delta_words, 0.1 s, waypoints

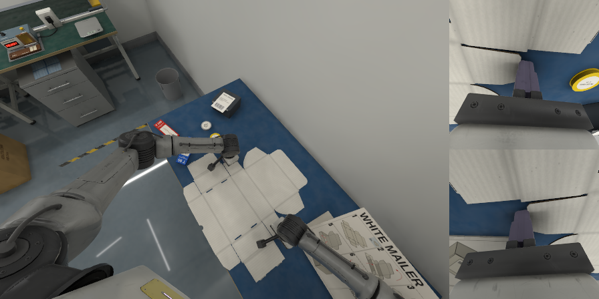R 225 802 -2, 5 100 -8, -54 10 83, 0. L 10 801 328, -6 99 8, -54 -10 83, 0. Base. Camera 819, 0 90 43, 100 0 0

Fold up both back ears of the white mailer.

R left 10 up 27 away 18 tipaway 1 cw 2 tipleft 1 open 1 L right 25 up 27 away 6 tipnear 1 cw 1 tipright 1 B500500500
